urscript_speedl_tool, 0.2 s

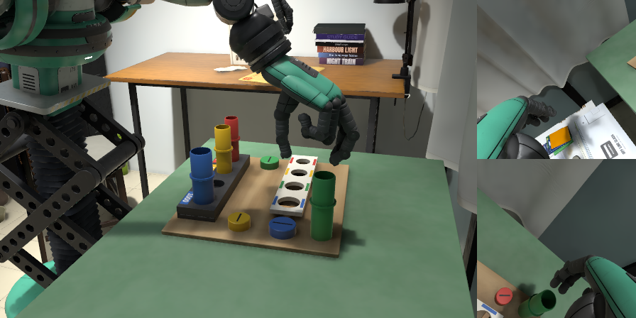R 93 236 567, -2 100 0, 97 2 -24, 52, tips 15 13 125, 24 80 126, 7 80 126, -10 40 66, -21 39 60. L 54 139 1107, 0 100 0, -96 0 26, 96, tips 15 12 123, 21 -106 124, 4 -106 125, -13 -107 122, -28 -104 102. Camera 378, -1 40 92, 100 3 0

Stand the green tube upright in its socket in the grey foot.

speedl(in_tool([-0.012, 0.066, 0.023, 0.00, 0.00, 0.00]), a=5) # right
rq_move(117) # right
set_thumb([0.000, 0.000, 0.000]) # right
set_index([0.000, 0.000, 0.000]) # right
set_middle([0.000, 0.000, 0.000]) # right
set_ring([0.000, 0.000, 0.000]) # right
set_little([0.000, 0.000, 0.000]) # right
speedl(in_tool([0.000, 0.000, 0.000, 0.00, 0.00, 0.00]), a=5) # left
rq_move(0) # left
set_thumb([0.000, 0.000, 0.000]) # left
set_index([0.000, 0.000, 0.000]) # left
set_middle([0.000, 0.000, 0.000]) # left
set_ring([0.000, 0.000, 0.000]) # left
set_little([0.000, 0.000, 0.000]) # left
